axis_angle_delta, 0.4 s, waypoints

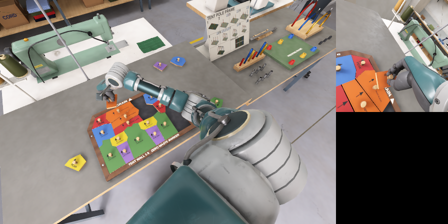R 608 -145 100, 0 0 -100, 94 34 0, 4, tips 14 36 125, 24 55 126, 6 54 125, -10 42 56, -22 42 51. Base. Head -44 59. Camera 103 -50 696, 36 -36 -86, -70 -72 0

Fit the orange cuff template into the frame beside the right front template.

position: -8.0 -4.7 -0.9; rotation: -0.01 -0.01 1.00 27.8; gripper: 0.1; thumb: 0.3 1.1 -0.4; index: -0.2 -0.9 -0.3; middle: 0.0 -0.3 -0.1; ring: 0.0 0.0 0.0; little: 0.0 0.0 0.0
base: 0.0 0.0 0.0
